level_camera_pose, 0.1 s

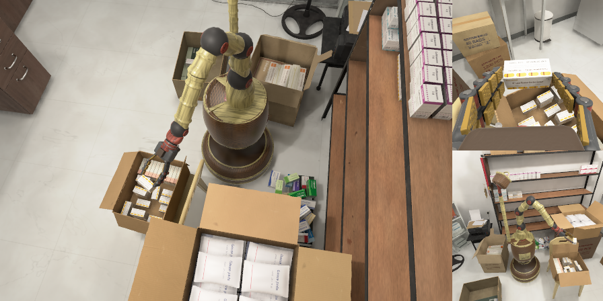R -428 1421 507, -55 51 -66, -76 0 65, 80. Base. Camera 2323, -5 91 41, 100 5 0
R393855377445551434424500565080 B500500500

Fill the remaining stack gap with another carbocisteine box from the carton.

R400851370449551431420500560077
